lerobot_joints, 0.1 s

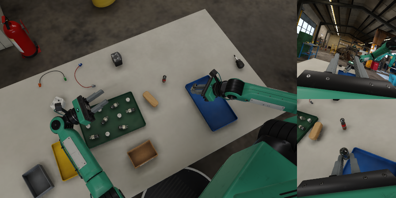R joints -46 54 16 126 -137 34 12, 403 -425 73, 68 20 -70, 23 -97 -5, 18. L joints 38 -6 -9 55 112 -96 104, 631 -51 248, -30 -88 36, -92 37 14, 41. Torso joints 738. Camera 276 107 1067, 24 -31 -92, -74 -67 3
{"right_j1.pos": -46.2, "right_j2.pos": 53.7, "right_j3.pos": 16.4, "right_j4.pos": 126.4, "right_j5.pos": -137.2, "right_j6.pos": 33.9, "right_j7.pos": 12.2, "right_grip.pos": 17, "left_j1.pos": 37.5, "left_j2.pos": -6.0, "left_j3.pos": -9.3, "left_j4.pos": 55.3, "left_j5.pos": 112.5, "left_j6.pos": -96.1, "left_j7.pos": 104.2, "left_grip.pos": 37, "t1.pos": 738.1}

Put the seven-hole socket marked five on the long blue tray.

{"right_j1.pos": -45.3, "right_j2.pos": 45.4, "right_j3.pos": 16.7, "right_j4.pos": 125.6, "right_j5.pos": -147.6, "right_j6.pos": 39.0, "right_j7.pos": 17.5, "right_grip.pos": 0, "left_j1.pos": 37.9, "left_j2.pos": -5.7, "left_j3.pos": -9.2, "left_j4.pos": 54.5, "left_j5.pos": 112.6, "left_j6.pos": -96.5, "left_j7.pos": 103.8, "left_grip.pos": 37, "t1.pos": 739.2}
